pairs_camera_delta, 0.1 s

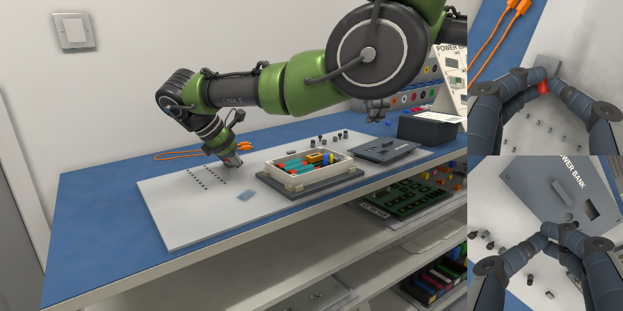R 373 -104 762, 7 93 36, -3 36 -93, 0, tips 0 -6 145, 12 4 146, -12 3 146. L -11 4 725, 19 35 92, 68 63 -38, 2, tips 0 10 145, 12 -7 145, -12 -11 147. Base. Camera 308, -7 -93 -36

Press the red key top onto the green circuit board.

R: position x=+0 y=+0 z=+0 thumb thumb_x=+0 thumb_y=+3 thumb_z=-1 index index_x=+0 index_y=-2 index_z=+0 middle middle_x=+0 middle_y=-2 middle_z=-1 | L: position x=+0 y=+3 z=-8 rotation rx=-2.8 ry=+2.6 rz=+23.1 grip=-2 thumb thumb_x=+0 thumb_y=-6 thumb_z=-3 index index_x=+0 index_y=+0 index_z=+0 middle middle_x=+0 middle_y=+9 middle_z=-3 | base forward=+0 left=+0 turn_left=+0.0
